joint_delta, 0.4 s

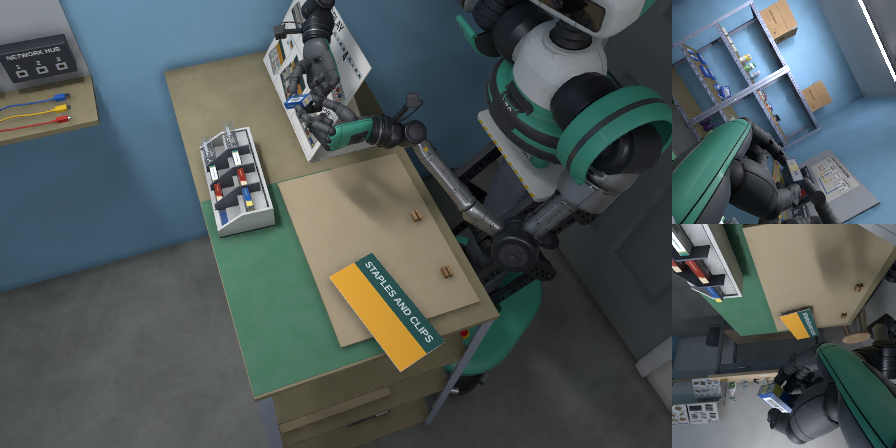R joints 116 72 -111 110 150 -37 152, 527 -132 1163, 64 75 15, -31 43 -85, 25, tips 15 27 124, 24 67 126, 6 67 125, -10 40 66, -21 38 60. L joints 25 3 -47 113 -51 -44 150, 519 -102 1168, 60 -77 24, -78 -62 -4, 13, tips 15 -27 124, 15 -66 125, 7 -45 63, -10 -42 56, -22 -42 51. Torso joints 292. Base. Camera 756 674 1926, -21 -53 -82, -94 34 3

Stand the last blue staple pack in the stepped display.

R500500500500500500500487t500506500i500493500m500492500r500500500l500500499 L500500500500500500500487t501489498i502512497m500500500r500500500l500500500 B500500500
